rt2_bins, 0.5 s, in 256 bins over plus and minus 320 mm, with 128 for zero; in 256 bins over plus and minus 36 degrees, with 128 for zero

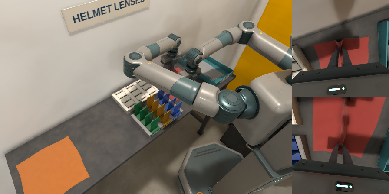R 416 211 13, 0 0 -100, 27 -96 0, 17. L 583 261 13, 0 -1 -100, 27 -96 1, 16. Base. Camera -247 659 829, 63 -18 -76, -26 -97 1

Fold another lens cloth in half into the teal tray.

0 128 128 128 127 128 128 236 128 128 128 127 129 128 237 128 128 128
